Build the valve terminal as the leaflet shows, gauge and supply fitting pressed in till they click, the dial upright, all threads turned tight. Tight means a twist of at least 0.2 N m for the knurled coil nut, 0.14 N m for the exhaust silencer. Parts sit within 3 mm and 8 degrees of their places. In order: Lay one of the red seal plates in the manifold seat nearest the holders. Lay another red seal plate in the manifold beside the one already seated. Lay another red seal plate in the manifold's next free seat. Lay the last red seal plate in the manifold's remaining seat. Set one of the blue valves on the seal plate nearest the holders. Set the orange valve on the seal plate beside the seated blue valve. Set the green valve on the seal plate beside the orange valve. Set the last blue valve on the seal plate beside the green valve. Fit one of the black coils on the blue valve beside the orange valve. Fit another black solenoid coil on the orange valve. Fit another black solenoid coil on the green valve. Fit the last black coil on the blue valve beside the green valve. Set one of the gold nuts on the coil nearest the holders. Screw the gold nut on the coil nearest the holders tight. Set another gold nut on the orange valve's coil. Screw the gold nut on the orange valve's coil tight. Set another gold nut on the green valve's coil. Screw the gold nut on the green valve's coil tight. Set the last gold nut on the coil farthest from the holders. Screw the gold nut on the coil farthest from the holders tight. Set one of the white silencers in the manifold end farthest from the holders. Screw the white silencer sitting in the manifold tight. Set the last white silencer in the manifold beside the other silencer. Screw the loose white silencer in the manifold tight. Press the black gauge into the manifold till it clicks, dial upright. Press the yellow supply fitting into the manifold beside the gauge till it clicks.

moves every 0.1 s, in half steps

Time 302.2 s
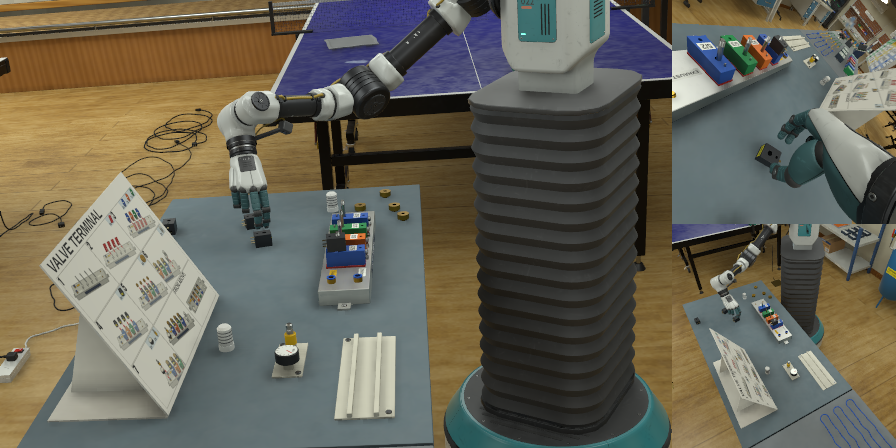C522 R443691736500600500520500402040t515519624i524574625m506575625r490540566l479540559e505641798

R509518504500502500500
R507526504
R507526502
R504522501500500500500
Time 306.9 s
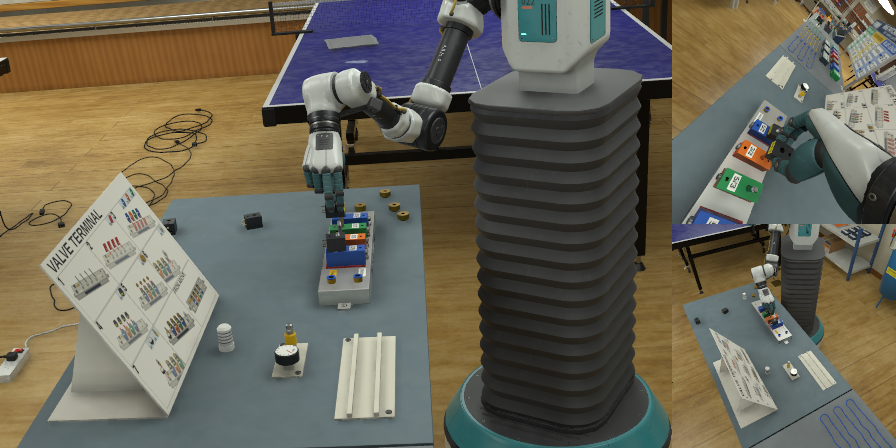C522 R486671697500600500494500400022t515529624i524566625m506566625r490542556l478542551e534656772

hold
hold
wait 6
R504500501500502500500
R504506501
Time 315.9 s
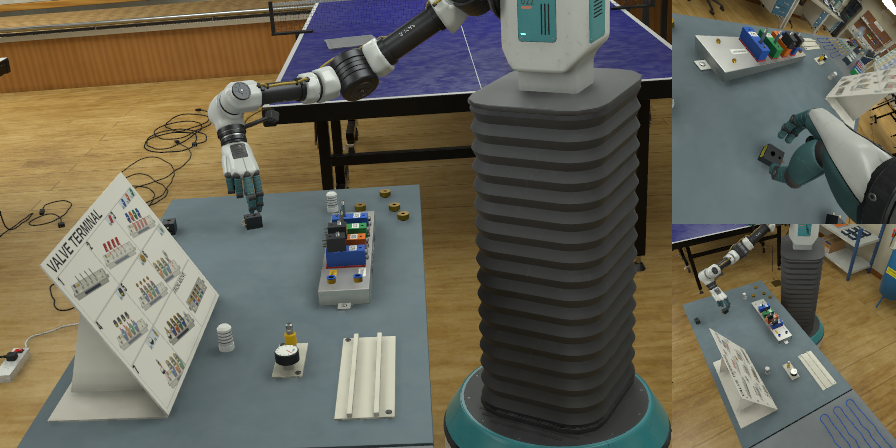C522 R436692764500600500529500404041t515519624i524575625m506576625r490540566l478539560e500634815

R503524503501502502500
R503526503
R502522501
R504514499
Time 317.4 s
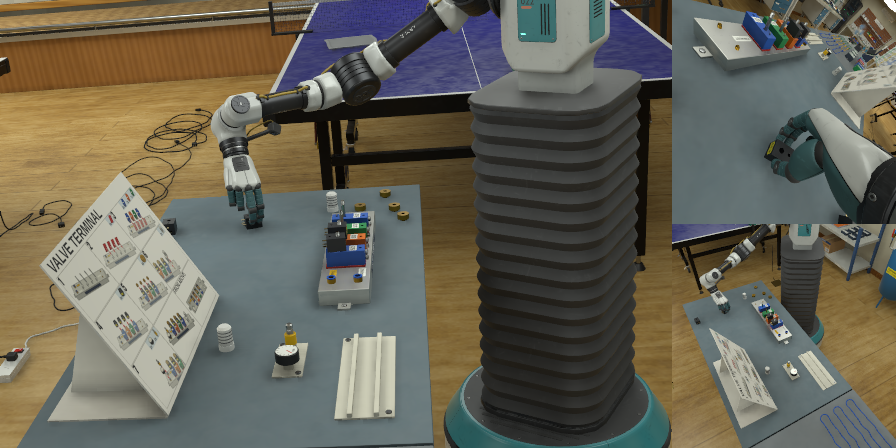C522 R436699765500600500528500404024t515526625i524566626m507565626r490540566l478539560e501636812

Rt502518494i498494498m499493496r500501498l500500498
Rt504532487i498488495m499488493r500500497l501500497
Rt504534486i498485494m499485493
R504492501t503533486i498481494m499482492r500500497l501501497
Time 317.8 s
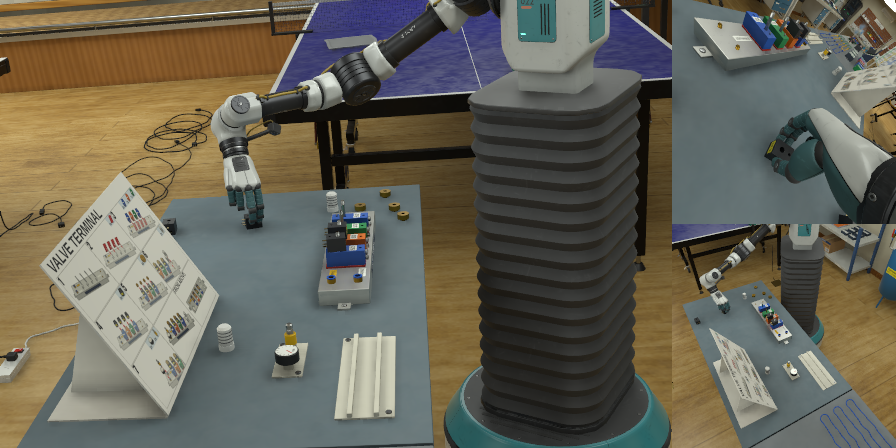C522 R436699765500600500528500404022t516529624i524566625m506566625r490540564l479539557e501636812

R504480501r500500497
R502464501l500500498
R502440501r500500497l500500498
R506416500
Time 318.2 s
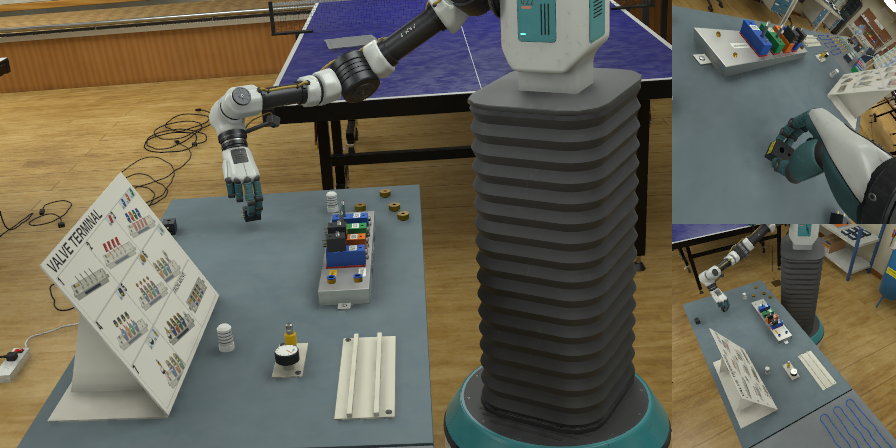C522 R436692765500600500528500404022t515529624i524566626m506565625r490540560l479540554e500634815

R511402495500502500500r500501497l500501498
R521400484500504500500
R540412464498506501500
R559428443498510499500r500501498l500501498
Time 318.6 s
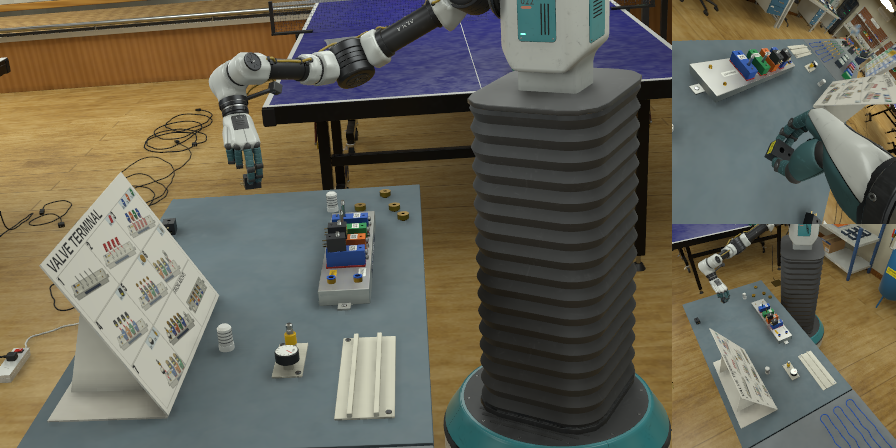C522 R440672761499600500525501403022t515529624i524566626m506565625r490541558l478541552e499628826

R577454425499514498500
R587476414499516498500
R592492409499518498500r500502499
R592496409498518501500
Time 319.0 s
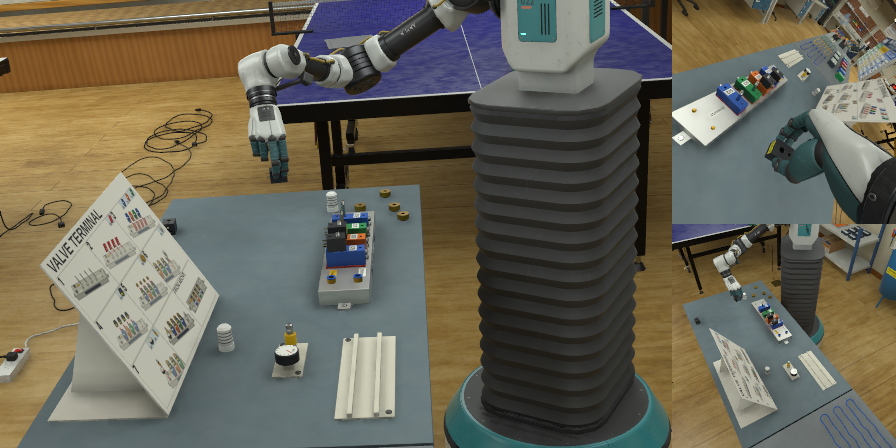C522 R458667743500600500514500401022t515529624i524566626m506565625r490542556l478542551e503635824

R592496409498518501500
R592496409499516498500
R592496409499516498500
R586496413500516500500
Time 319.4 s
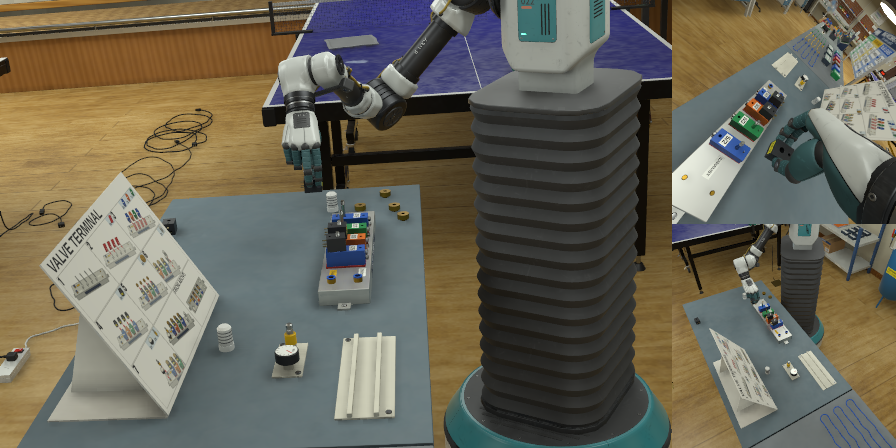C522 R475667725501600500503500400022t515529624i524566626m506565625r490543556l478542551e516653804

R567506434501512502500
R546516456500508500500
R522516482500504500500
R507510496
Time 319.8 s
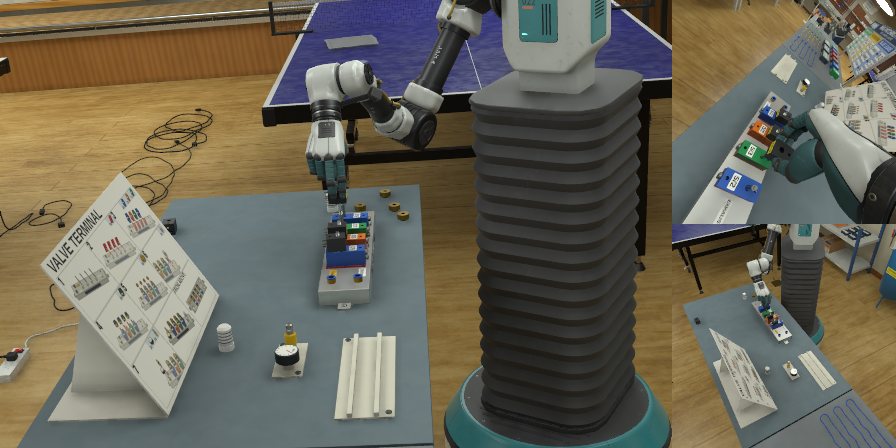C522 R487670712501600500495500400022t515529624i524566626m506565625r490543556l478542551e530660789

hold
hold
R504498499
hold
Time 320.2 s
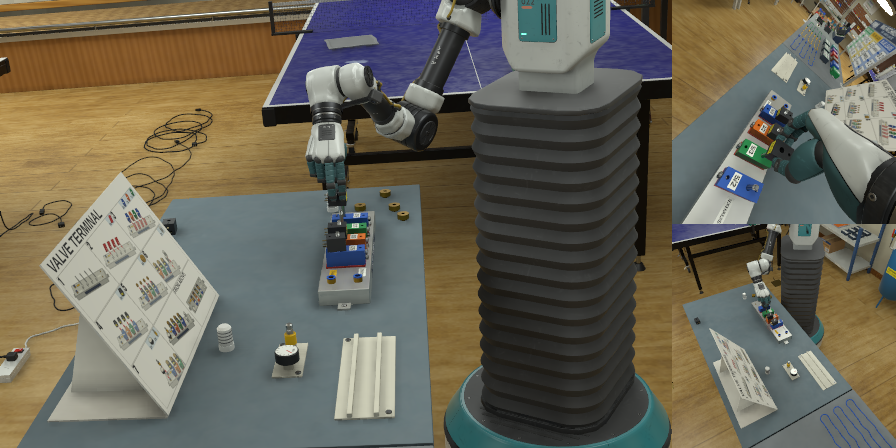C522 R487671712500600500495500400022t515529624i524566626m506565625r490543556l478542551e530661789

hold
hold
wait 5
Rt502533486i497481493m500483493
hold
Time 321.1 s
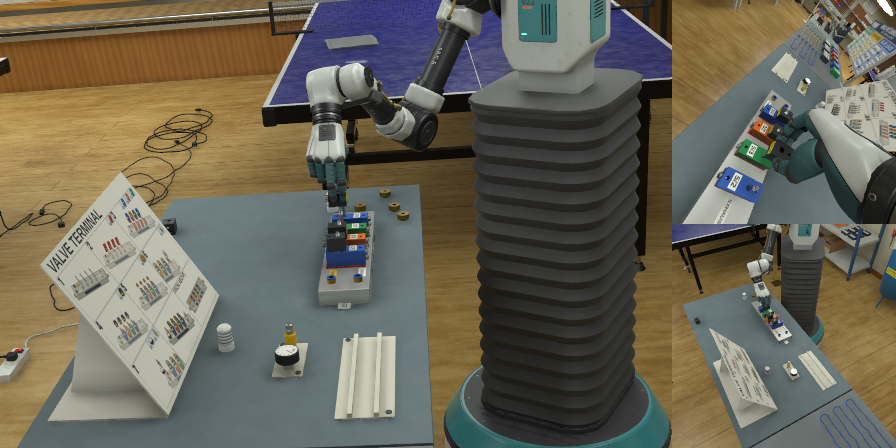C522 R487671712500600500495500400022t515529624i523566626m506566625r490543556l478542551e530661789

hold
R501500498
R501506496501498502500
R501506496
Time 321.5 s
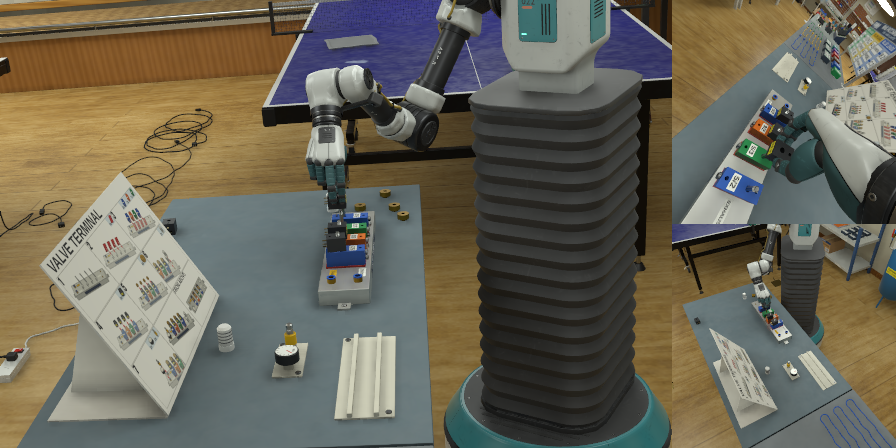C522 R487672712500600500496500400022t514529624i523565625m506566625r490543556l478542551e531661789

R502506499
R502506501
R502506501
R502506501
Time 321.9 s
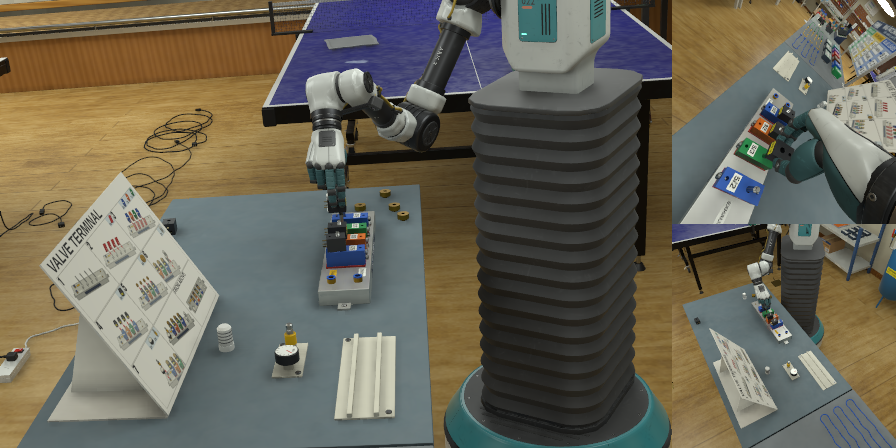C522 R487674712500600500496500400022t514529624i523565625m506566625r490543556l478542551e531661789

R504506501
R504506501
hold
hold
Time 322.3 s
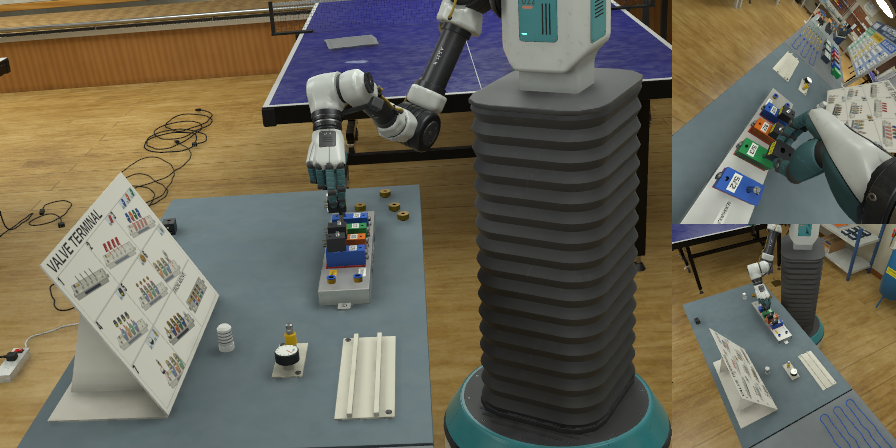C522 R487674712499600500495500400022t513529624i523565625m506566625r490543556l478542551e532661789

R502502501
R502496501
Rt505533486m499482492
hold
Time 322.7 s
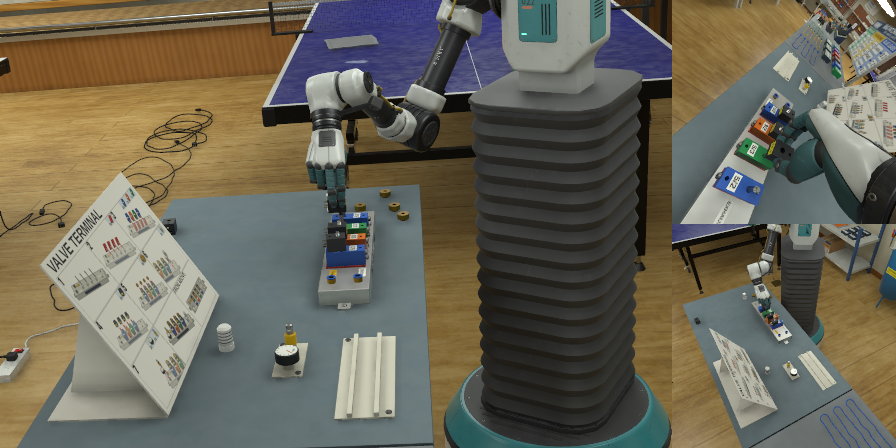C522 R487674712500600500496500400022t513529624i523565625m506566625r490543556l478542551e531661789

R502496499
hold
R504496499
R506496498
hold
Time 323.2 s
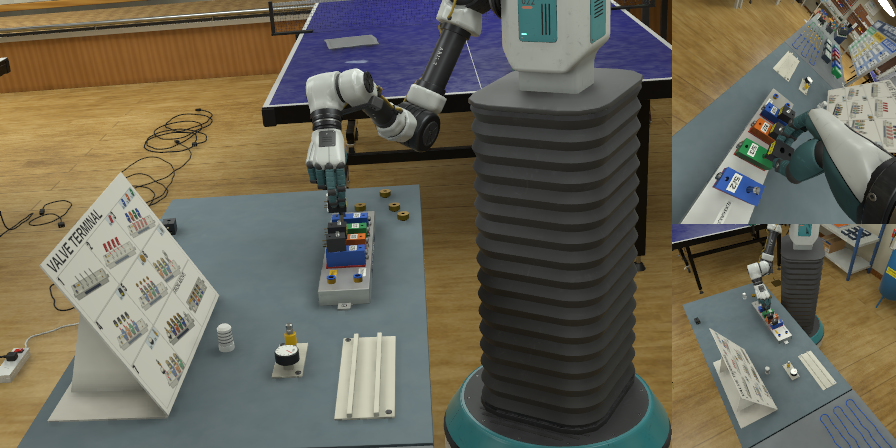C522 R487674711500600500496500400022t514529624i523565625m506566625r490543556l478542551e532661788

R505496503
hold
R502496506
hold
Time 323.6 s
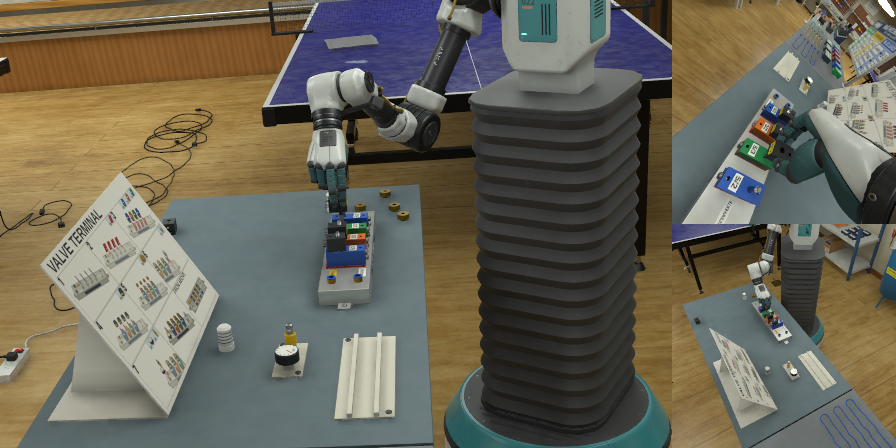C522 R487674712500600500496500400022t514529624i523565625m506566625r490543556l478542551e531661789

R499498502
R498498499
R499496496
R503496495
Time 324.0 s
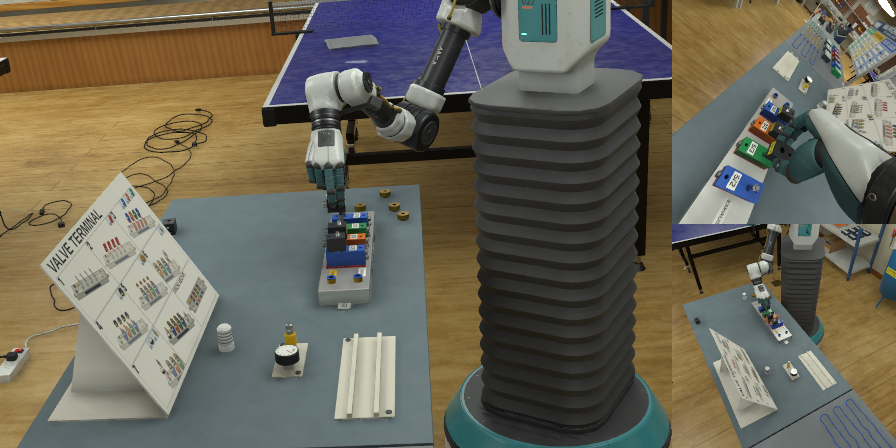C522 R486674712500600500496500400022t514529624i523565625m506566625r490543556l478542551e531661789

R505498495t506533486
R505496497
R506496500
R507496502
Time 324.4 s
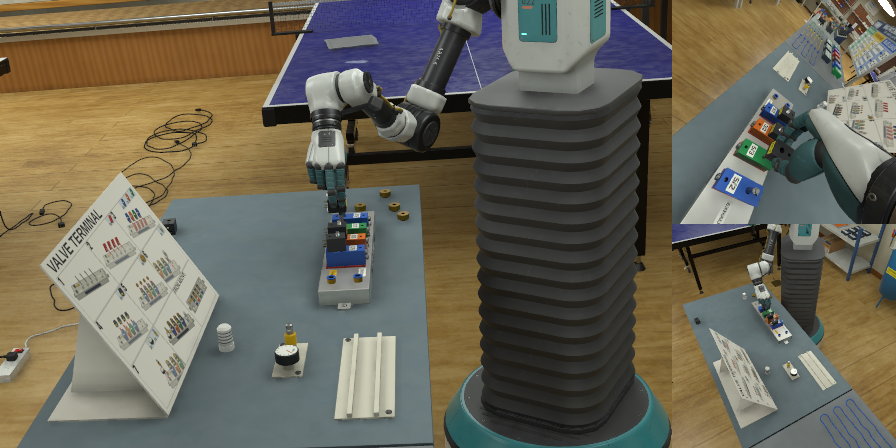C522 R487674711500600500496500400022t515529624i523565625m506565625r490543556l478542551e532661788

R507496502
R503496503
R501498502
R498500501
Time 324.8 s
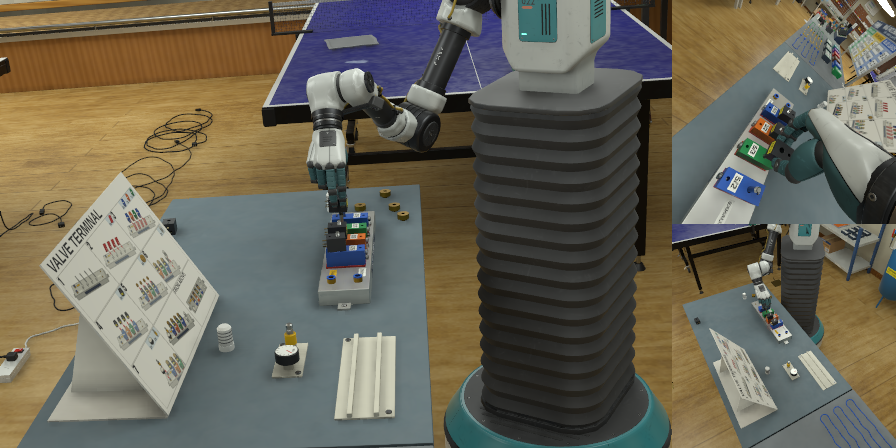C522 R487674712500600500496500400022t515528624i523565625m506565625r490543556l478542551e532661789

R500504500
hold
hold
hold
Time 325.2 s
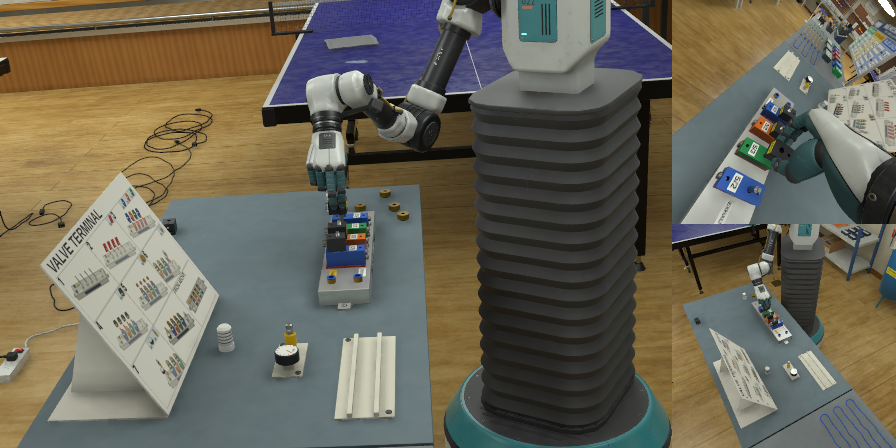C522 R487675712500600500496500400022t516528624i523565625m506565625r490543556l478542551e532661789

R502506501t503533486i499482494m499483493
R502514501
R502512501
hold
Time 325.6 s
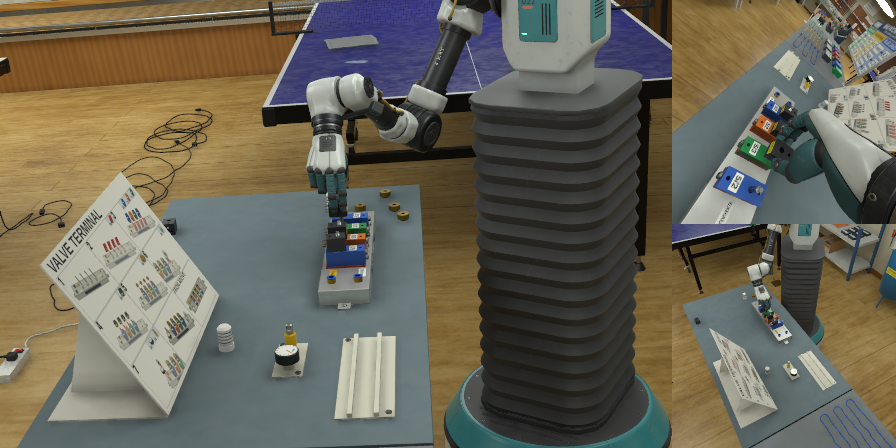C522 R487676712499600500496500400022t516528624i525565625m506565625r490543556l478542551e532662790

hold
R502502499
R502498501
hold
R500498500
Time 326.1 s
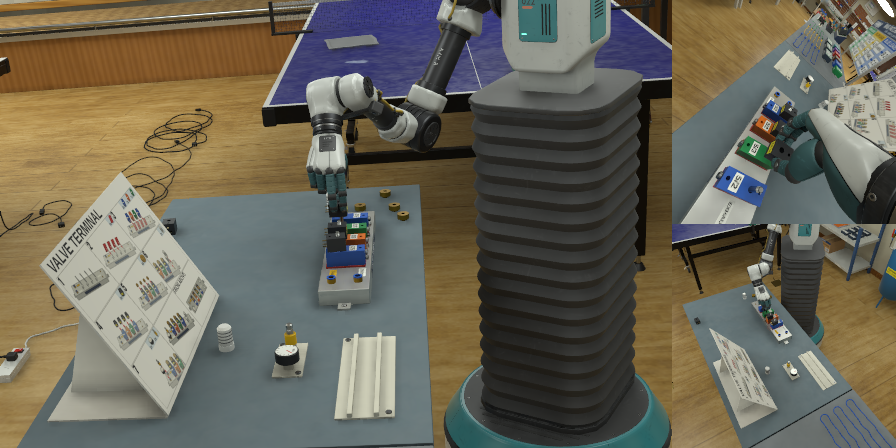C522 R487676712500600500496500400022t516528624i525565625m506565625r490543556l478542551e532662790

R502498499
hold
R504498499
hold
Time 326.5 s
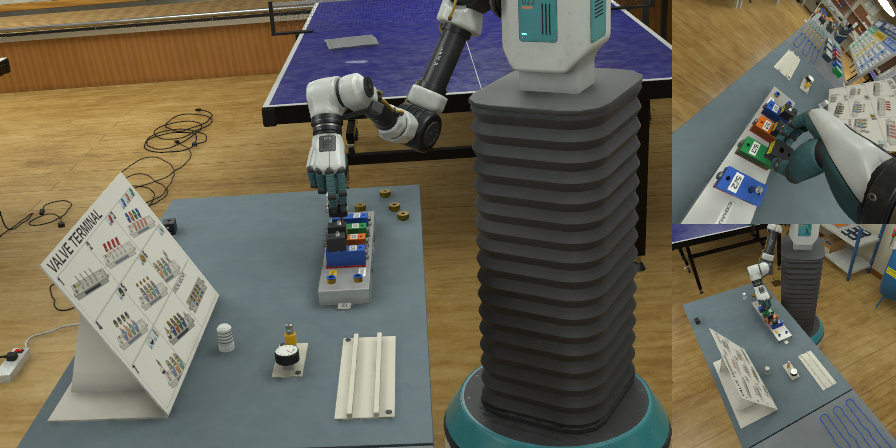C522 R487676712500600500495500400022t516528624i525565625m506565626r490543556l478542551e532662789

R506498498
R504498501
R505496503
R503494503
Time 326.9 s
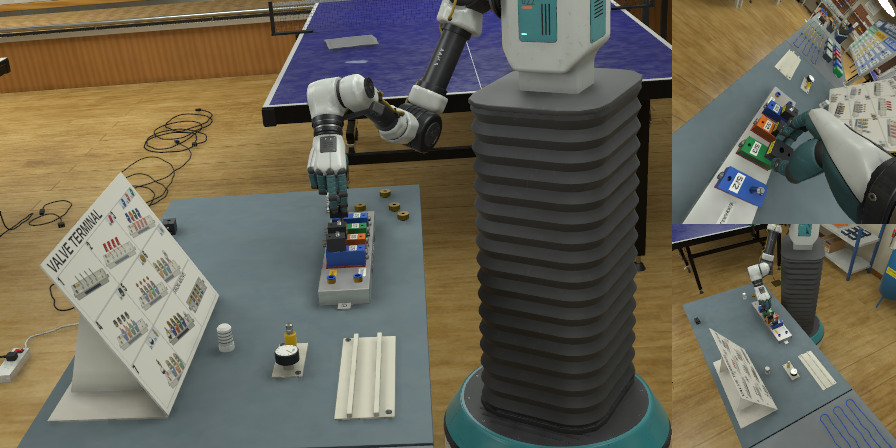C522 R487677712500600500496500400022t515528624i525565625m506565626r490543556l478542551e533662789

R501494504
R499496502
hold
R500496500
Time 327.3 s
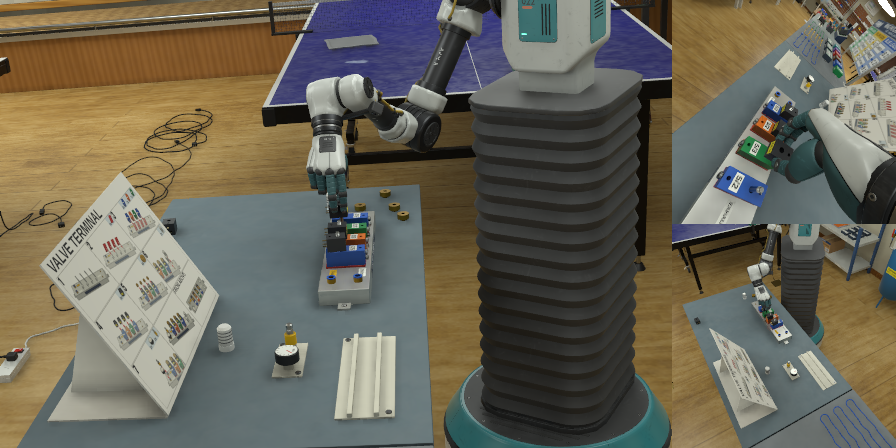C522 R487676712500600500496500400022t516528624i525565625m506565626r490543556l478542551e532662790

R502498499
R504502501
hold
hold
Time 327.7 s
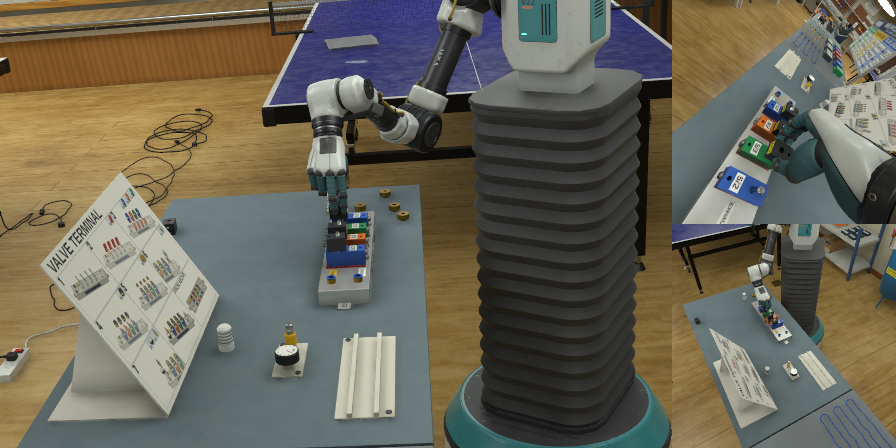C522 R487677712500600500496500400022t515528624i525565625m506565626r490543556l478542551e533662790

hold
R502510501
R502522499
R502520501
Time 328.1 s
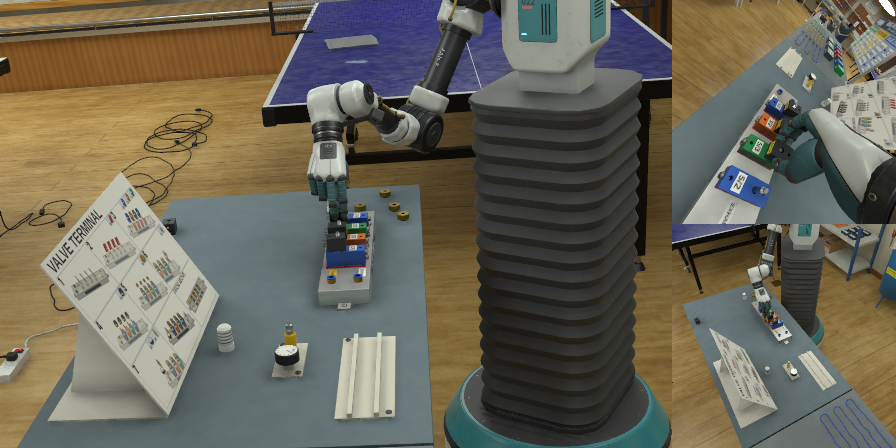C522 R487680712500600500496500400022t515528624i525565625m506565626r490543556l478542551e533662790

R502512501
R502508501
R502506501
hold
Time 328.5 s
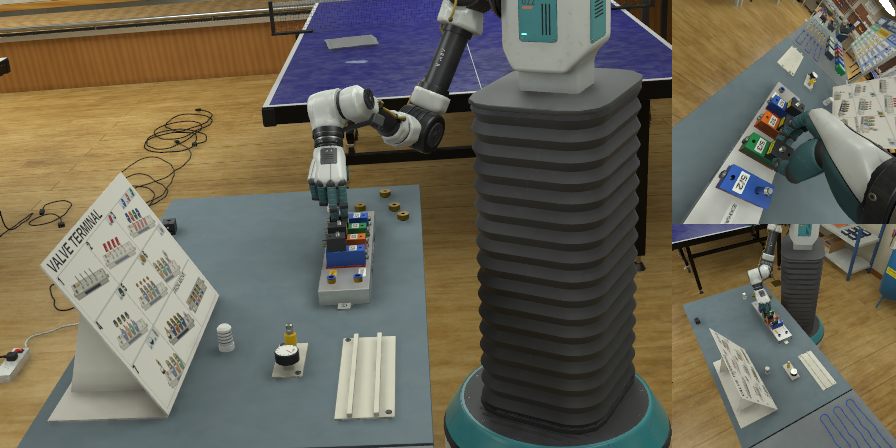C522 R487683712500600500496500400022t515528624i525565625m506565626r490543556l478542551e534663791

hold
Rt502526491i497486495m499487494
Rt500509498i499495499m500495499
Rt500499500i500501500m500501500
Rt500497500i501503500m500503500
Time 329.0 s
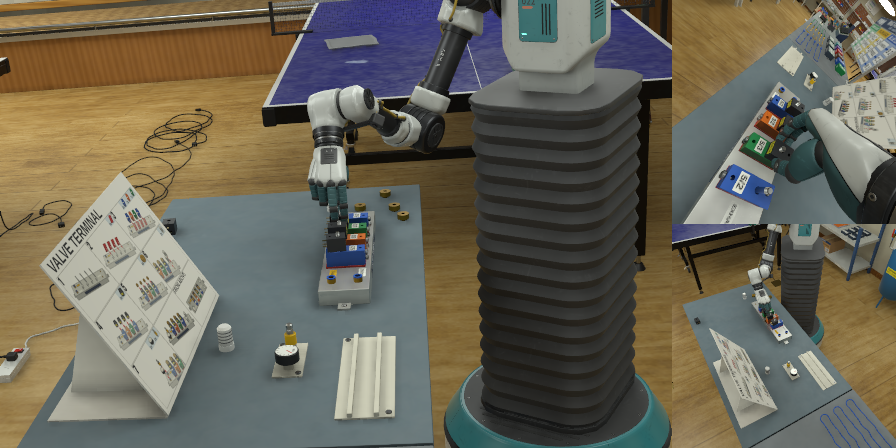C522 R487683712500600500496500400024t515527624i524566626m507566626r490543556l478542551e534663791

Rt500495500i501505500m500505500
Rt500492500i500508500m500508500r500498504l500498504
Rt500494500i499505500m500506500l500499503
Rt500497500m500503500r500498507l501498506
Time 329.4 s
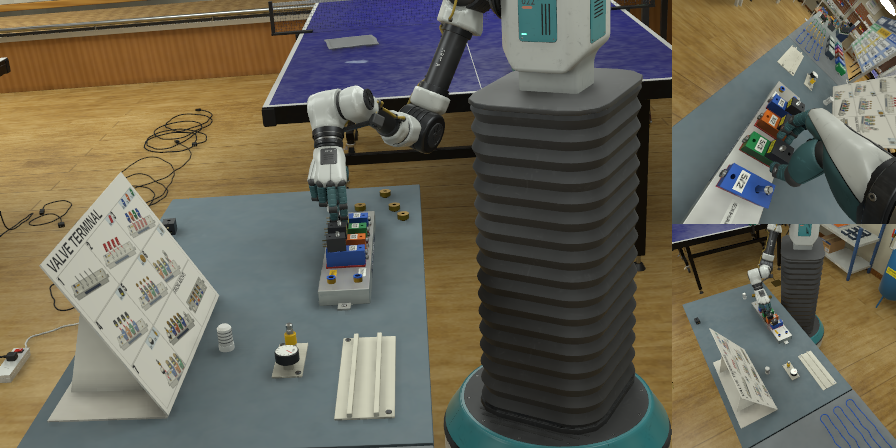C522 R487683712500600500496500400036t515521624i525573626m507572626r490542558l478541553e534663791

Rm500501500r500500504
Ri500499500r500500502l500500503
R503494497t500501500m500501499r500500502l500500502
R504484499l500500502
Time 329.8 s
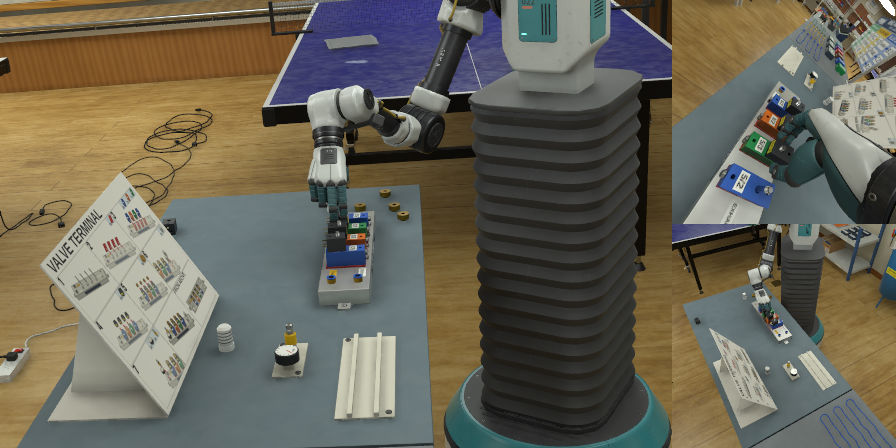C522 R487683712500600500495500400038t515520624i524573626m506573626r490541563l478540557e534663791

R501468502r500500502
R492444510500504500500r500500502
R479432522500510500500
R450450547500522500500r500499501
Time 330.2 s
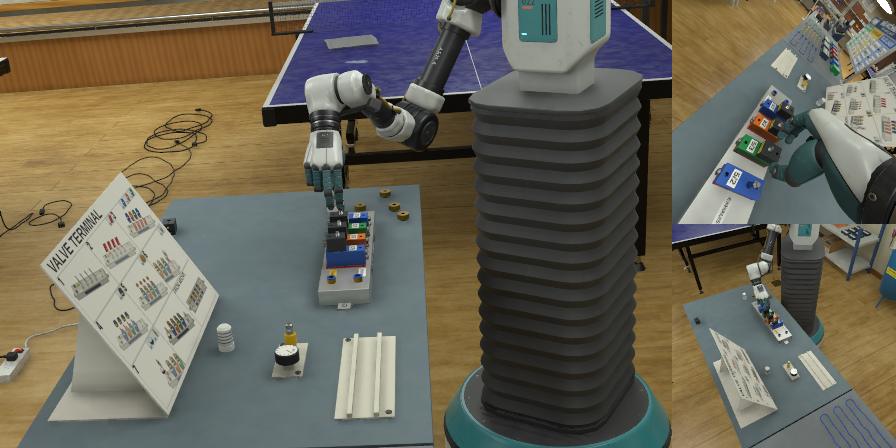C522 R484673714500600500492500400038t515520624i524573626m506574625r490541565l478539559e529661792

R424480570500532500500m500499501
R411496584499538498500
R409498587500540500500
R411496584500540500500
